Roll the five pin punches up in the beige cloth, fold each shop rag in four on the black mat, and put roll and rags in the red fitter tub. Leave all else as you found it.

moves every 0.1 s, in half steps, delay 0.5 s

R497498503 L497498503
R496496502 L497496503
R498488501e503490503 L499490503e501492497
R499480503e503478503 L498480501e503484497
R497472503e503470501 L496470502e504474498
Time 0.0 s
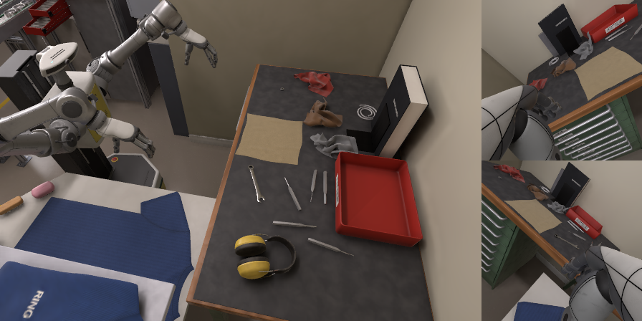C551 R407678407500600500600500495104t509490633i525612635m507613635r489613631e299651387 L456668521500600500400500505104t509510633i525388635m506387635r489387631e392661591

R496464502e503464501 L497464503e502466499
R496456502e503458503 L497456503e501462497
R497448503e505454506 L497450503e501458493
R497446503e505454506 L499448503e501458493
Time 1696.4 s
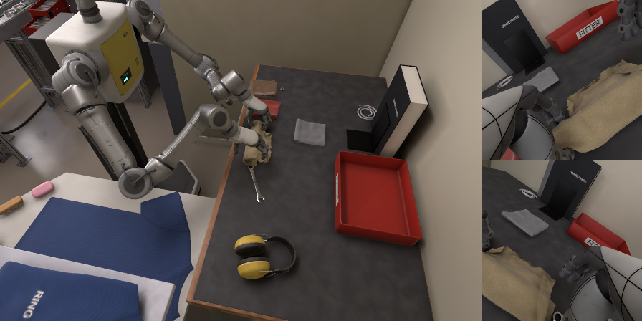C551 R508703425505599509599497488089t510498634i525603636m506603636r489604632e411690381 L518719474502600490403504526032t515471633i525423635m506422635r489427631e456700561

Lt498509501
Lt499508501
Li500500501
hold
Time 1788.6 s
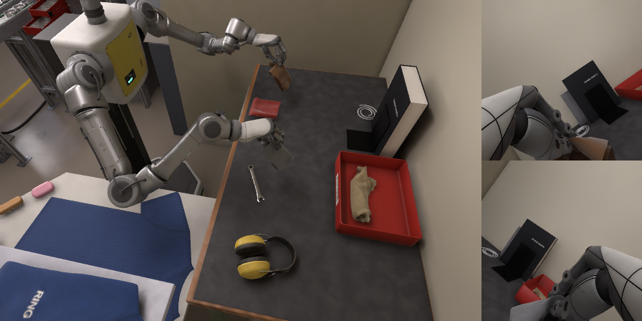C551 R528667404557582508582443503000t516538636i528551635m505556636r489551632e408685370 L543668521553582478421557523000t517459635i529448635m507446636r489449632e456690600

Rt504532487 Lt504470487
Rt504532487 Lt504470487
Rt504532487 Lt504470487
Rt504532487 Lt504470487
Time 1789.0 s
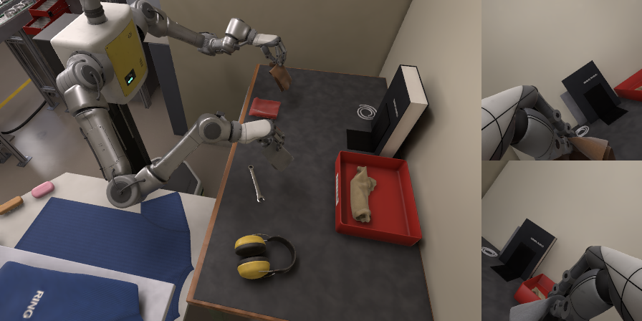C551 R528667404557582508582443503000t516538636i528551635m505556636r489551632e408685370 L543668521553582478421557523000t517459635i529448635m507446636r489449632e456690600

Rt504532487 Lt504470487
Rt504532487 Lt504470487
R497496503t504532487 Lt504470487
Rt504532487 Lt504470487
Rt504532487 Lt504470487
Rt504532487 Lt504470487
Rt504532487 Lt504470487
Rt504532487 Lt504470487
Rt504532487 Lt504470487
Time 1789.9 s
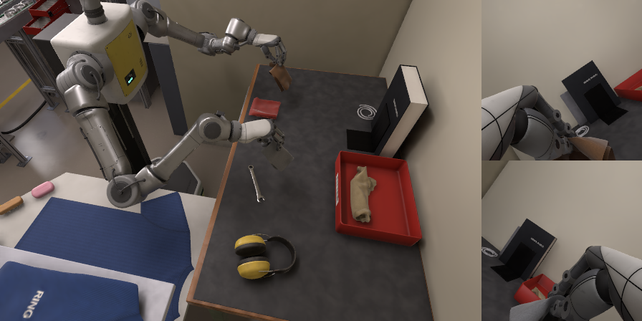C551 R528667404557582508582443503000t516538636i528551635m505556636r489551632e408685370 L543668521553582478421557524000t517459635i529449635m507445636r489449632e456690600

Rt504532487 Lt504470487
Rt504532487 Lt504470487
Rt504532487 Lt504470487
Rt504532487 Lt504470487
Rt504532487 Lt504470487
Rt504532487 Lt504470487
Rt504532487 Lt504470487
Rt504532487 Lt504470487
Rt504532487 Lt504470487
Rt504532487 Lt504470487
Rt504532487 Lt504470487
Rt504532487 Lt504470487
Rt504532487 Lt504470487
Rt504532487 Lt504470487
Rt504532487 Lt504470487
Rt504532487 Lt504470487
Rt504532487 Lt504470487
Rt504532487 Lt504470487
Rt504532487 Lt504470487
Rt504532487 Lt504470487
Rt504532487 Lt504470487
Rt504532487 Lt504470487
Rt504532487 Lt504470487
Rt504532487 Lt504470487
Rt504532487 Lt504470487
Rt504532487 Lt504470487
Rt504532487 Lt504470487
Rt504532487 Lt504470487
Rt504532487 Lt504470487
Rt504532487 Lt504470487
Rt504532487 Lt504470487
Rt504532487 Lt504470487
Rt504532487 Lt504470487
Rt504532487 Lt504470487
Rt504532487 Lt504470487
Rt504532487 Lt504470487
Rt504532487 Lt504470487
Rt504532487 Lt504470487
Rt504532487 Lt504470487 B502500500
Rt504532487 Lt504470487 B509500499
Rt504532487 Lt504470487 B519501497
Rt504532487 Lt504470487 B528502496
Rt504532487 Lt504470487 B536502496
Rt504532487 Lt504470487 B543502495
Rt504532487 Lt504470487 B547502494
Rt504532487 Lt504470487 B549502493
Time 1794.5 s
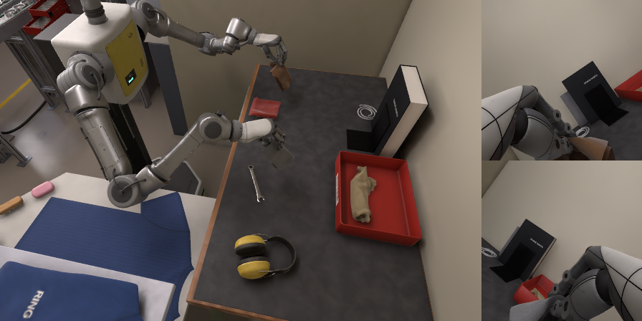C551 R531666403557582508582442503000t516538636i528551635m505556636r489551632e412685369 L546667520553582477422558524000t517459635i529449635m507446636r489449632e461690599

Rt504532487 Lt504470487 B550502493
Rt504532487 Lt504470487 B548502494
Rt504532487 Lt504470487 B544501495
Rt504532487 Lt504470487 B539501495
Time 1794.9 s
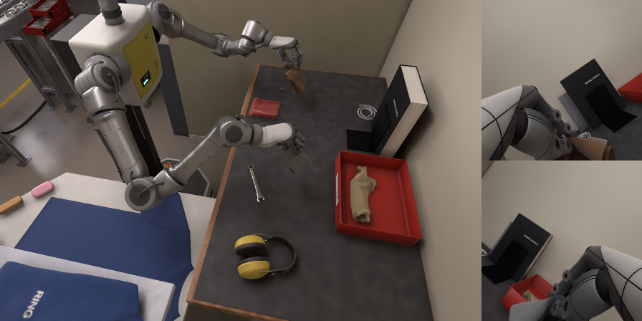C551 R548667397557582507582443502000t516538636i528551635m505556636r489551632e427685366 L565668514552582477422557525000t517459635i529449635m507445636r489449632e480690595

Rt504532487 Lt504470487 B532501496
Rt504532487 Lt504470487 B522501497
Rt504532487 Lt504470487 B512501498
Rt504532487 Lt504470487
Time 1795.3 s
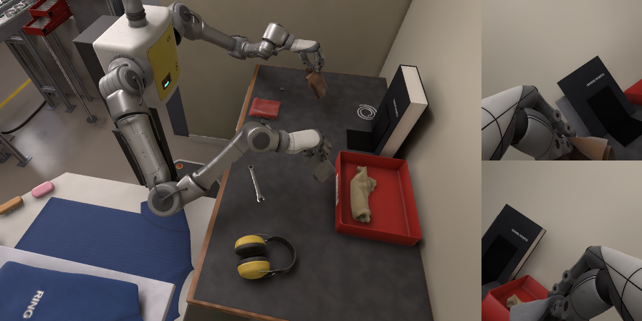C551 R567668390557582506582443500000t516538636i528551635m505556636r489551632e445685361 L586668507552582476422557526000t517459635i529448635m507445636r489449632e502690589

Rt504532487 Lt504470487
Rt504532487 Lt504470487
Rt504532487 Lt504470487
Rt504532487 Lt504470487
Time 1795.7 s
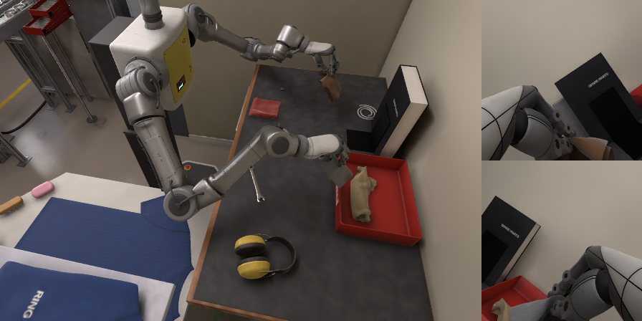C551 R576668387557582506582443499000t516538636i528551635m505556637r489551632e453685359 L596668503552582475422557527000t517459635i529448635m507445636r489449632e513690587

R500500500t504532487 Lt504470487
Rt504532487 Lt504470487
Rt504532487 Lt504470487
Rt504532487 Lt504470487
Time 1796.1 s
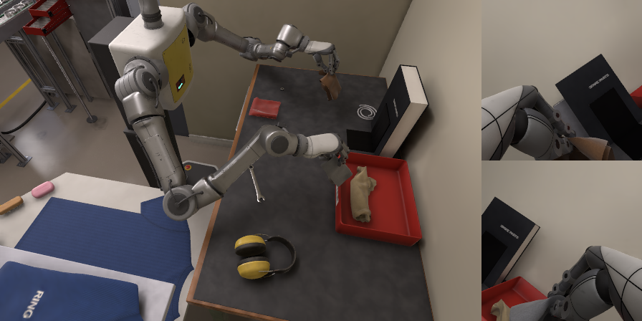C551 R575667387557582506582443499000t516538636i528551635m505556637r489551632e454685359 L595667503552582475423557527000t517459635i529448635m507445636r489449632e513690586

Rt504532487 Lt504470487
Rt504532487 Lt504470487
Rt504532487 Lt504470487
Rt504532487 Lt504470487
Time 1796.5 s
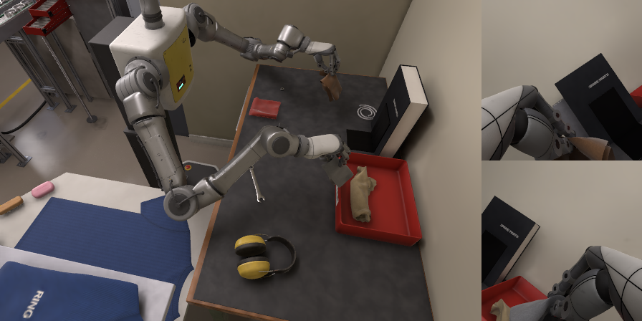C551 R575667387557582506582443499000t516538636i528551635m505556637r489551632e454685359 L596668503552582475423557527000t517459635i529448635m507445636r489449632e513690586

Rt504532487 Lt504470487
Rt504532487 Lt504470487
Rt504532487 Lt504470487
Rt504532487 Lt504470487
Rt504532487 Lt504470487
Rt504532487 Lt504470487
Rt504532487 Lt504470487
Rt504532487 Lt504470487
Rt504532487 Lt504470487
Rt504532487 Lt504470487
Rt504532487 Lt504470487
Rt504532487 Lt504470487
Rt504532487 Lt504470487
Rt504532487 Lt504470487
Rt504532487 Lt504470487
Rt504532487 Lt504470487
Rt504532487 Lt504470487
Rt504532487 Lt504470487
Rt504532487 Lt504470487
Rt504532487 Lt504470487
Rt504532487 Lt504470487
Rt504532487 Lt504470487
Rt504532487 Lt504470487
Rt504532487 Lt504470487
Rt504532487 Lt504470487
Rt504532487 Lt504470487
Rt504532487 Lt504470487
Rt504532487 Lt504470487
Rt504532487 Lt504470487
Rt504532487 Lt504470487
Rt504532487 Lt504470487
Rt504532487 Lt504470487
Rt504532487 Lt504470487
Rt504532487 Lt504470487
Rt504532487 Lt504470487
Rt504532487 Lt504470487
Rt504532487 Lt504470487
Rt504532487 Lt504470487
Rt504532487 Lt504470487
Rt504532487 Lt504470487
Rt504532487 Lt504470487
Rt504532487 Lt504470487
Rt504532487 Lt504470487
Rt504532487 Lt504470487
Rt504532487 Lt504470487
Rt504532487 Lt504470487
Rt504532487 Lt504470487
Rt504532487 Lt504470487
Rt504529489i493489495m500491495 Lt504470487
R500498500t503525491i494491496m501492496 Lt504470487
R505498496501500502500t503522493i495492497m501493497 Lt504470487
R508498494t502519494i497491496m500494497 Lt504470487
R512498492499500503500t502518495i497492497 Lt504470487
R516498491500500504500t502517495m499495497 Lt504470487
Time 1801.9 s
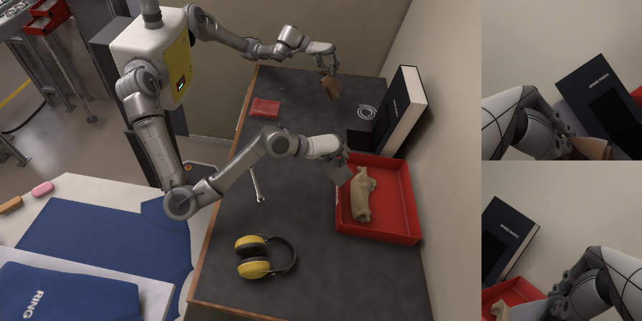C551 R575667387557582506582443499000t516538636i528551635m505556637r489551632e454685359 L596668503552582475423557527000t517459635i529448635m507445636r489449632e513690586

R518498487500500504500t502516495 Lt504470487
R521500484500500504500t502515496m500495498 Lt504470487
R525500482499500507500t502515496i498493498 Lt504470487
R527500481499500507500t502515496 Lt504470487
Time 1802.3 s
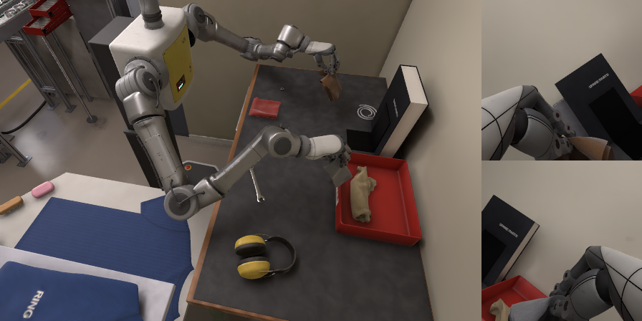C551 R577667386556583506583444499000t516538636i525553635m507556636r489551632e455684359 L596668503552582475423557527000t517459635i529448635m507445636r489449632e513690586

R527498481501500506500t502514496 Lt504470487
R525498482501500506500t502514496 Lt504470487
R525498482499500507500t502514496 Lt504470487
R526500484499500507500t502514496 Lt504470487
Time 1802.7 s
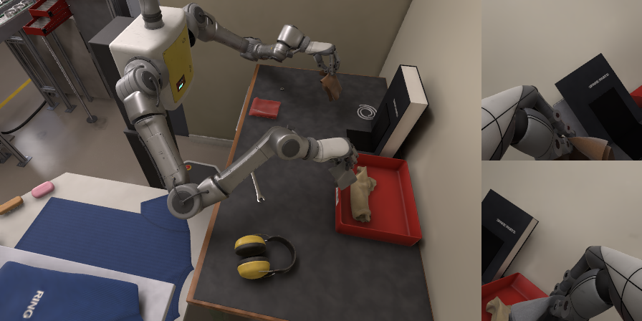C551 R582668382553585506585447500001t516538636i525553635m507556636r489551632e459679358 L596668503552582475423557527000t517459635i529448635m507445636r489449632e513690586

R526500484501500506500t502514496 Lt504470487
R527500481500500504500t502514496i499494498m499496498 Lt504470487
R527498481498500505500t502514496 Lt504470487
R525500482499500507500t502514496 Lt504470487
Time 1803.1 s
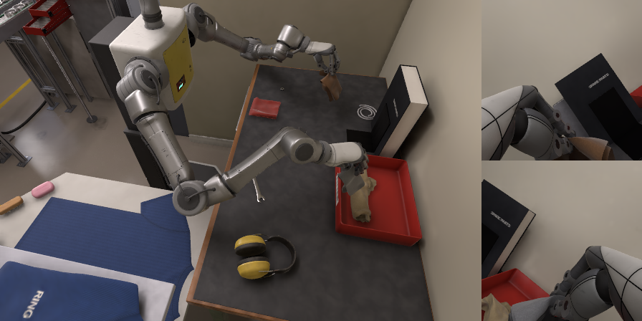C551 R588669378548588506588452500001t516538636i525553635m507556637r489551632e465674358 L596668503552582475423557527000t517459635i529448635m507445636r489449632e513690586

R525498482501500506500t502514496 Lt504470487
R527498481501500506500t502514496m500495498 Lt504470487
R525500482499500507500t502514496 Lt504470487
R526500484499500507500t502514496 Lt504470487
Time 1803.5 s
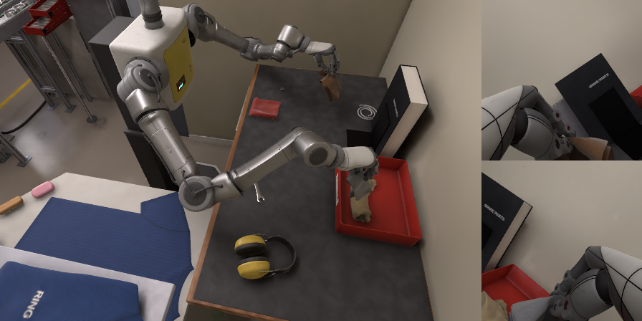C551 R594669374543590506590457500001t516538636i525553635m507556637r489551632e470669359 L596668503552582475423557527000t517459635i529448635m507445636r489449632e513690586

R526498484498502505500t502514496 Lt504470487
R523498483500502504500t502514496 Lt504470487
R520500486500500504500t502514496 Lt504470487
R515498489500500504500t502514496 Lt504470487
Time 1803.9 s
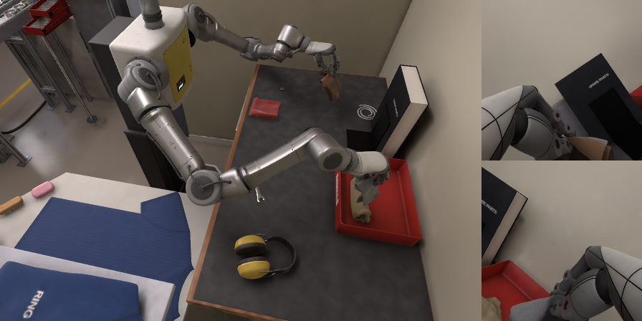C551 R600670370538592507593462500001t516538636i526553635m506556637r489551632e476664361 L596668503552582475423557527000t517459635i529448635m507445636r489449632e513690587

R511498491499500503500t502514496 Lt504470487
R507498492t502514496 Lt504470487
R505496498498500501500t502514496 Lt504470487
R502496499t502514496 Lt504470487
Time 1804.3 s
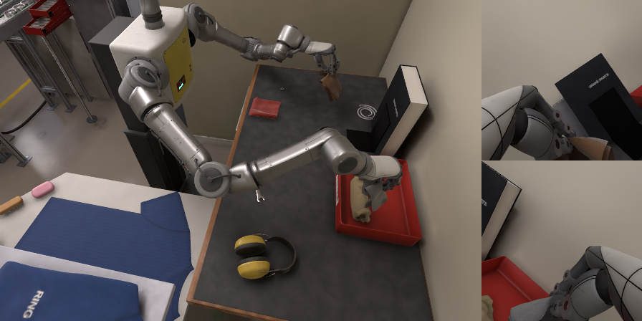C551 R606671366533594506594466500001t516538636i526553635m507556637r489551632e482659364 L596668503552582475423557527000t517459635i529448635m507445636r489449632e513690587

R498498501t502514496 Lt504470487
Rt502514496 Lt504470487
Rt502514496 Lt504470487
Rt502514496 Lt504470487
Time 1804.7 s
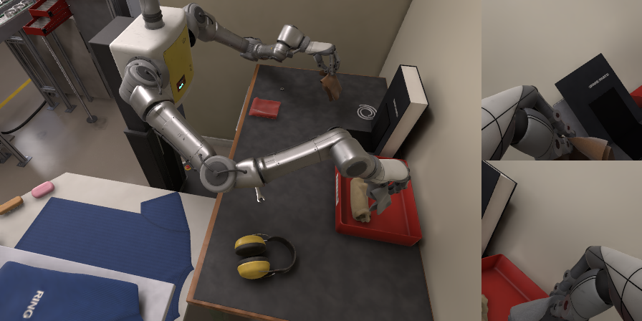C551 R609671364531595506595469501001t516538636i526553635m507556637r489551632e485656365 L596668503552582475423557527000t517459635i529448635m507445636r489449632e513690587

Rt502514496 Lt504470487
Rt502514496 Lt504470487
Rt502514496 Lt504470487
Rt502514496 Lt504470487
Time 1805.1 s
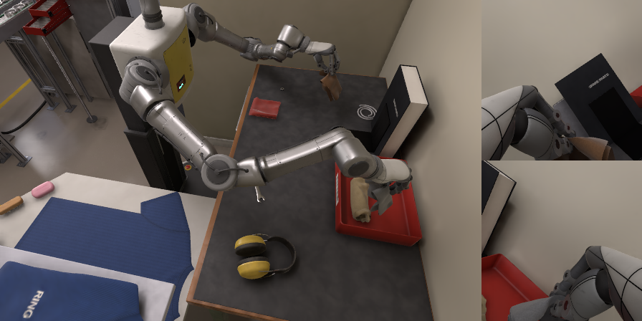C551 R609671364531595506595469501001t516538636i526553635m507556637r489551632e485656365 L596668503552582475423557527000t517459635i529448635m507445636r489449632e513690587

Rt502514496 Lt504470487
Rt502514496 Lt504470487
Rt502514496 Lt504470487
Rt502514496 Lt504470487
Rt502514496 Lt504470487
Rt502514496 Lt504470487
Rt502514496 Lt504470487
Rt502514496 Lt504470487
Rt502514496 Lt504470487
Rt502514496 Lt504470487
Rt502514496 Lt504470487
Rt502514496 Lt504470487
Rt502514496 Lt504470487
Rt502514496 Lt504470487
Rt502514496 Lt504470487
Rt502514496 Lt504470487
Rt502514496 Lt504470487
Rt502514496 Lt504470487
Rt502514496 Lt504470487
Rt502514496 Lt504470487
Rt502514496 Lt504470487
Rt502514496 Lt504470487
Rt502514496 Lt504470487
Rt502514496 Lt504470487
Rt502514496 Lt504470487
Rt502514496 Lt504470487
Rt502514496 Lt504470487
Rt502514496 Lt504470487
Rt502514496 Lt504470487
Rt502514496 Lt504470487
Rt502514496 Lt504470487
Rt502514496 Lt504470487
Rt502514496 Lt504470487
Rt502514496 Lt504470487
Rt502514496 Lt504470487
Rt502514496 Lt504470487
Rt502514496 Lt504470487
Rt502514496 Lt504470487
Rt502514496 Lt504470487
Rt502514496 Lt504470487
Rt502514496 Lt504470487
Rt502514496 Lt504470487
Rt502514496 Lt504470487
Rt502514496 Lt504470487
Rt502514496 Lt504470487
Rt502514496 Lt504470487
Rt502514496 Lt504470487
Rt502514496 Lt504470487
Rt502514496 Lt504470487
Rt502514496 Lt504470487
Rt502514496 Lt504470487
Rt502514496 Lt504470487
Rt502514496 Lt504470487
Rt502514496 Lt504470487
Rt502514496 Lt504470487
Rt502514496 Lt504470487
Rt502514496 Lt504470487
Rt502514496 Lt504470487
Rt502514496 Lt504470487
Rt502514496 Lt504470487
Rt502514496 Lt504470487
Rt502514496 Lt504470487
Rt502514496 Lt504470487
Rt502514496 Lt504470487
Rt502514496 Lt504470487
Rt502514496 Lt504470487
Rt502514496 Lt504470487
Rt502514496 Lt504470487
Rt502514496 Lt504470487
Rt502514496 Lt504470487
Rt502514496 Lt504470487
Rt502514496 Lt504470487
Rt502514496 Lt504470487
Rt502514496 Lt504470487
Rt502514496 Lt504470487
Rt502514496 Lt504470487
Rt502514496 Lt504470487
Rt502514496 Lt504470487
Rt502514496 Lt504470487
Rt502514496 Lt504470487
Rt502514496 Lt504470487
Rt502514496 Lt504470487
Rt502514496 Lt504470487
Rt502514496 Lt504470487
Rt502514496 Lt504470487
Rt502514496 Lt504470487
R498498501t502514496 Lt504470487
R500500500t502514496 Lt504470487
R503502501501502497500t502514496 Lt504470487
R505504502t502514496 Lt504470487
R507508501500502496500t502514496 Lt504470487
R508510498499502494500t502514496 Lt504470487
R510512498499502494500t502514496 Lt504470487
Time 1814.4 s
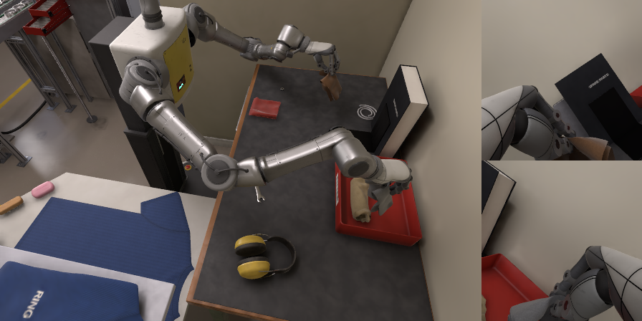C551 R610671363531595506595469501001t516538636i526553635m507556637r489551632e485656366 L596668503552582475423557527000t517459635i529448635m507445636r489449632e513690587

R513512499500504496500t502514496 Lt504470487
R513512500499504494500t502514496 Lt504470487
R511512499499502494500t502514496 Lt504470487
R511512499499502494500t502514496 Lt504470487
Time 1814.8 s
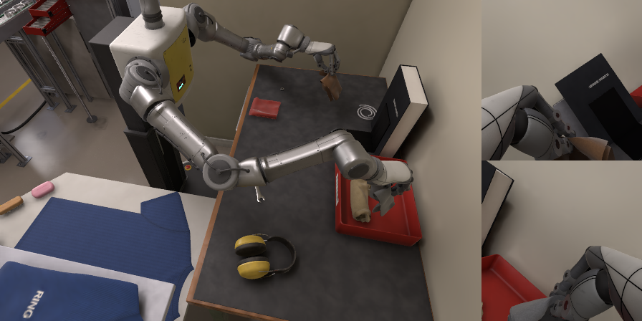C551 R612673363534594505594466499001t516538636i526553635m507556637r489551632e486658367 L596668503552582475423557527000t517459635i529448635m507445636r489449632e513690587

R511512499499504494500t502514496 Lt504470487
R511512499499504494500t502514496 Lt504470487
R511512499499504494500t502514496 Lt504470487
R511514499499504494500t502514496 Lt504470487
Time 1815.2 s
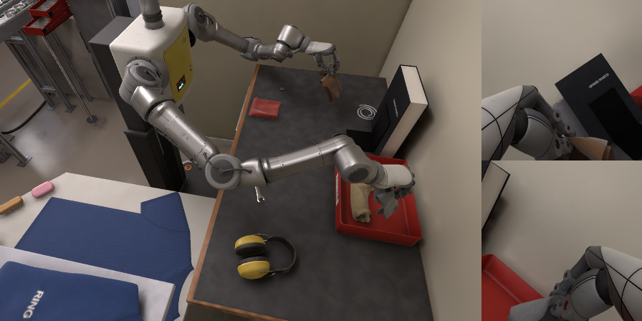C551 R615676363538592505593462497001t516538636i526553635m507556637r489551632e487660369 L596668503552582475423557527000t517459635i529448635m507445636r489449632e513690587

R511514499498502492500t502514496 Lt504470487
R509514500498502492500t502514496 Lt504470487
R508514498499502494500t502514496 Lt504470487
R508516498500502496500t502514496 Lt504470487
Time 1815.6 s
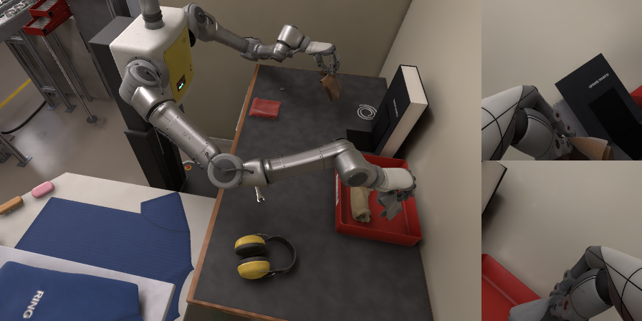C551 R618679362542591503591458495001t516538636i526553635m507556637r489551632e489662372 L596668503552582475423557527000t517459635i529448635m507445636r489449632e513690587

R506516499500502496500t502514496 Lt504470487
R504516500500502496500t502514496 Lt504470487
R504518500t502514496 Lt504470487
R503518501500502496500t502514496 Lt504470487
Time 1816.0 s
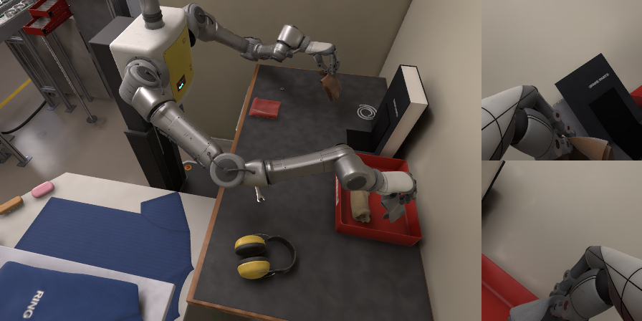C551 R622683362546589502589454494001t516538636i526553635m507556637r489551632e490664374 L596668503552582475423557527000t517459635i529448635m507445636r489449632e513690587

R501518502499502494500t502514496 Lt504470487
R500518500t502514496 Lt504470487
R498518501t502514496 Lt504470487
R497518503499500498500t502514496 Lt504470487
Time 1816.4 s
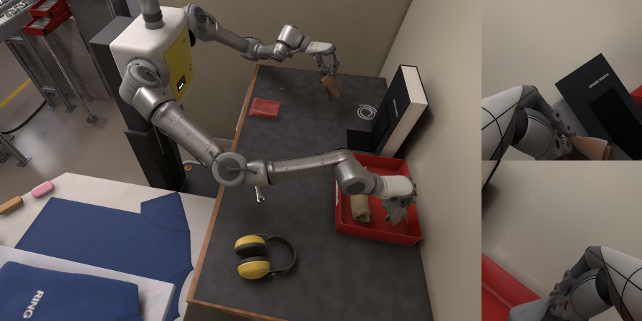C551 R624687361548588502587452492001t516538636i526553635m507556637r489551632e491666377 L596668503552582475423557527000t517459635i529448635m507445636r489449632e513690587

R495520502t502514496 Lt504470487
R495518502t502514496 Lt504470487
R492518502t502514496 Lt504470487
R490516502501502502500t502514496 Lt504470487
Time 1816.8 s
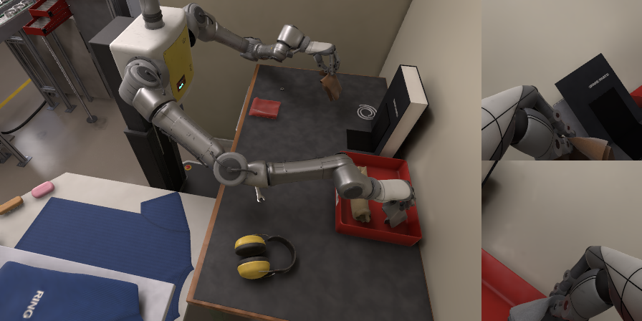C551 R625692361551586502586450492001t516538636i526553635m507556637r489551632e491668378 L596668503552582475423557527000t517459635i529448635m507445636r489449632e513690587

R490514502t502514496 Lt504470487
R493510503t502514496 Lt504470487
R495506502t502514496 Lt504470487
R494504501t502514496 Lt504470487
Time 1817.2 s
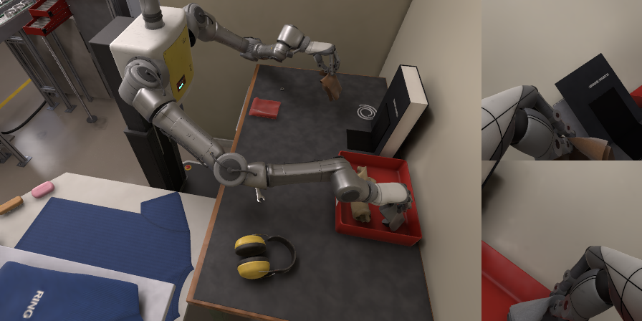C551 R624696361551586501586449492001t516538636i526553635m507556637r489551632e490670379 L596668503552582475423557527000t517459635i529448635m507445636r489449632e513690587

Rt502514496 Lt504470487
Rt502514496 Lt504470487
Rt502514496 Lt504470487
Rt502514496 Lt504470487
